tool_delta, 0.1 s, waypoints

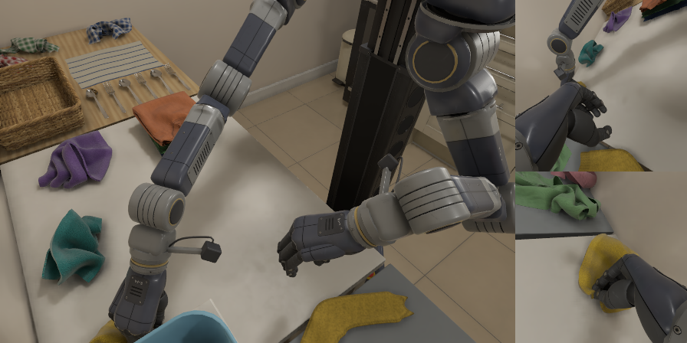R -182 618 215, 0 100 -2, -31 -2 -95, 0, tips 13 41 125, 22 50 126, 1 51 125, -12 47 122, -27 49 109. L 83 512 299, -9 100 2, 98 9 -18, 24, tips 15 -27 124, 21 -66 126, 4 -66 125, -12 -67 121, -27 -69 109. Base. Camera 1415, 0 71 70, 100 0 0

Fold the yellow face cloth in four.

R499498505499500500500t509545472i495474485m504488493r500500500l500500500 L500500500500500499501t500500500i500500500m500499500l500500500 B500500500
